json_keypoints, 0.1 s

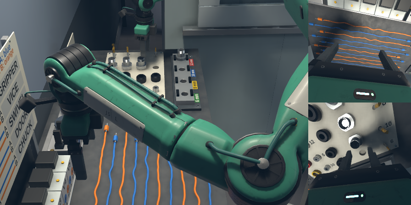R 522 -458 953, 0 0 -100, -25 -97 0, 43. L 619 295 1117, 0 0 -100, 0 -100 0, 110. Base. Camera 456 890 1676, 2 -81 -59, -100 -1 -2
{"right": {"points": [521.3, -458.7, 1072.8, 529.5, -428.0, 952.9, 513.8, -489.0, 952.8]}, "left": {"points": [619.3, 295.4, 1237.2, 619.1, 230.4, 1117.2, 619.1, 360.4, 1117.2]}, "base": [0.0, 0.0, 0.000]}

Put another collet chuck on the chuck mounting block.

{"right": {"points": [539.2, -453.0, 1065.7, 547.8, -422.8, 945.6, 532.1, -483.8, 945.7]}, "left": {"points": [619.3, 295.4, 1237.1, 619.0, 230.4, 1117.1, 619.0, 360.4, 1117.2]}}
